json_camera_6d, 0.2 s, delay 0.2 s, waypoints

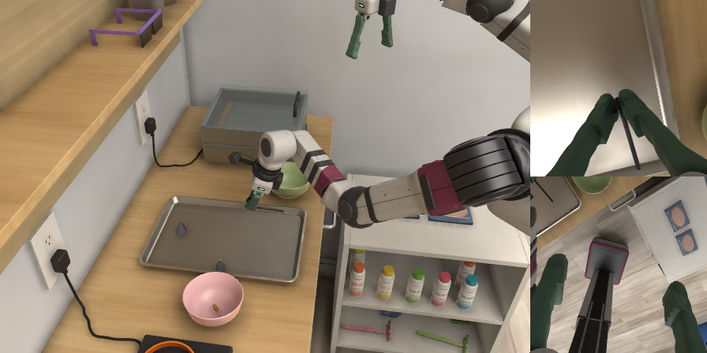R 244 -302 1178, 0 80 60, 81 -35 47, 100. L -34 68 1302, -29 66 69, 13 -69 71, 3. Camera 1798, 0 -80 -60
{"right": {"position": [0.244, -0.302, 1.178], "rotation": [-0.585, -0.483, 0.652, 0.811, -0.352, 0.467], "gripper": 0.100}, "left": {"position": [-0.034, 0.068, 1.302], "rotation": [-0.948, -0.298, -0.111, 0.134, -0.691, 0.711], "gripper": 0.003}}

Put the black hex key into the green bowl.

{"right": {"position": [0.244, -0.301, 1.178], "rotation": [-0.585, -0.483, 0.652, 0.811, -0.351, 0.467], "gripper": 0.100}, "left": {"position": [-0.005, 0.004, 1.355], "rotation": [-0.923, -0.330, -0.198, 0.159, -0.796, 0.584], "gripper": 0.000}}
